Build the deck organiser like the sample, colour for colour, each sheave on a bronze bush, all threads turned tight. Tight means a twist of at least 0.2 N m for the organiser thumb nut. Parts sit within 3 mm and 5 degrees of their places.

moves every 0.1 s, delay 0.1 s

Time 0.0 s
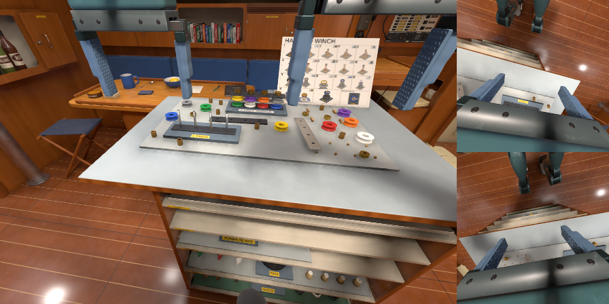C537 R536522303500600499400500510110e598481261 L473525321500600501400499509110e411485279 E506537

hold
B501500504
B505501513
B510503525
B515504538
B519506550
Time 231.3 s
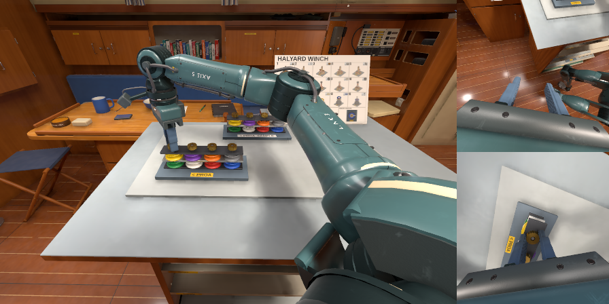C533 R462571362501600500456500590025e534529345 L388550259527581552589501454050e388530160 E460533

R500500500500556500500
R499500501501556500500e501495499
R500500501500556500500
R500500501500557500500
R500500500500557500500
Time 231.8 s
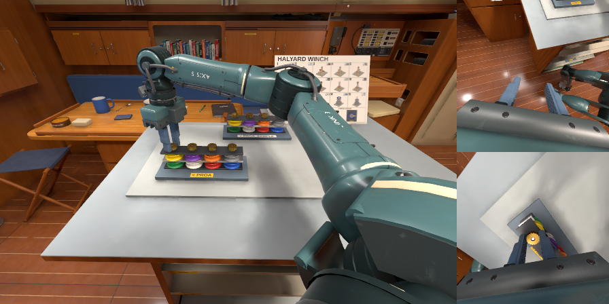C533 R462571363501600500553500585025e534527345 L388550259527581552589501454050e388530160 E460533

R500500500500557500500
R500500500500556500500
R500500500500556500500e500495499
R500500500500557500500
R500500500500556500500
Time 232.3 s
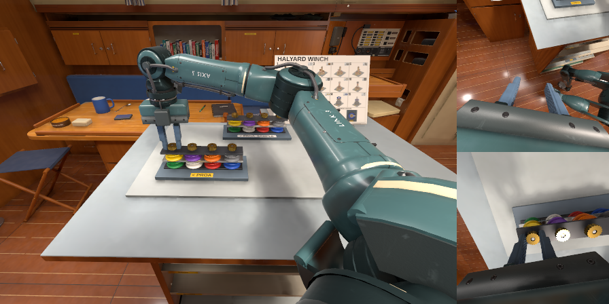C533 R463571363500600500599499487025e535526344 L388550259527581552589501454050e388530159 E460533

R500500499500556500500
R499500500500552500500
R499500500500533500500
hold
hold
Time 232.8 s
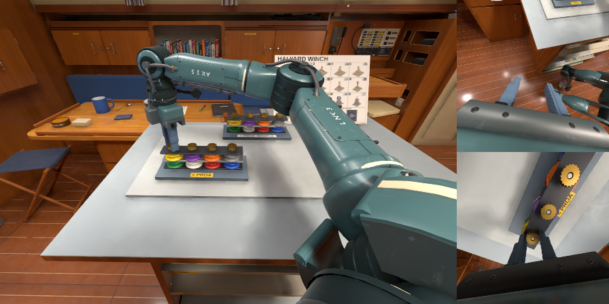C533 R462571362501600500561499421025e534525344 L388550259527581552589501454050e388530159 E460533

hold
R500500501500515500500
R500500501500530500500
R500500500500536500500
R499500500501533500500e500496499
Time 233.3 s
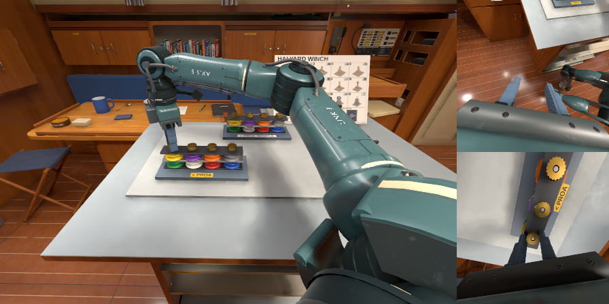C533 R463571363501600499541499409025e534525344 L388550259527581552589501454050e388530159 E460533

R500500501500522500500
R500500501
hold
hold
R500499500501501500512
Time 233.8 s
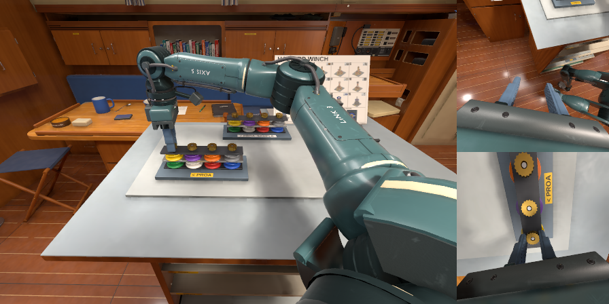C533 R462571362501600499511499401025e535524344 L388550259527581552589501454050e388530159 E460533

R501496500501501500525
R505485499500500500500
R511474498
R522469495
R533469493e530486497
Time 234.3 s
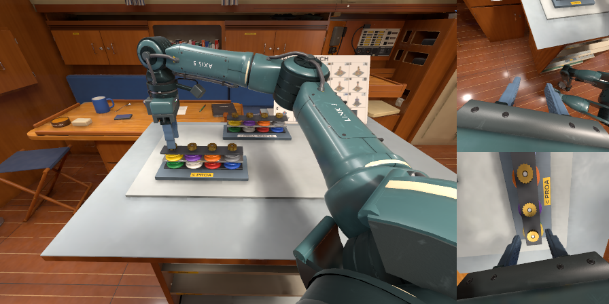C533 R465565362501600500511500401050e537521343 L388550259527581552589501454050e388530159 E460533

R538470493e536481493
R539471493e536477489
R539471492e535475485
R537473492e533477484
R530481494e526487488
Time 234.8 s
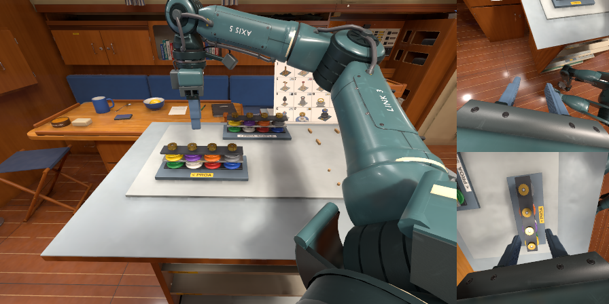C533 R486547358500600500511500401050e558508337 L388550259527581552589501454050e388530159 E460533

R522491496e519494492
R511498498e510497495
hold
R500500500
hold
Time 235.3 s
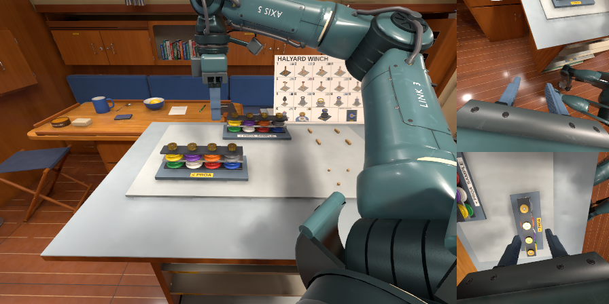C533 R494543357501600500511500401050e564507335 L388550259527581552589501454050e388530159 E460533

hold
hold
hold
hold
hold
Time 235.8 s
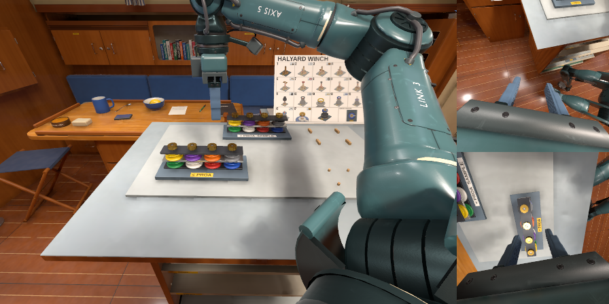C533 R494543357501600500511500401050e563507335 L388550259527581552589501454050e388530159 E460533

hold
hold
hold
hold
hold
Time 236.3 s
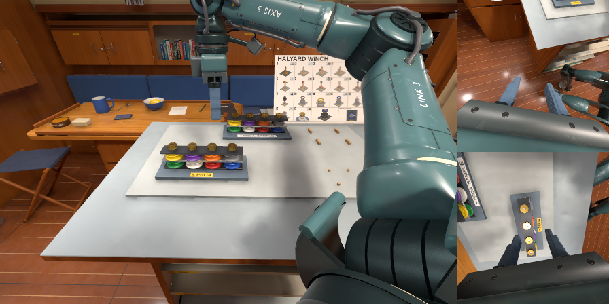C533 R494543357501600500511500401050e563507335 L388550259527581552589501454050e388530159 E460533

done
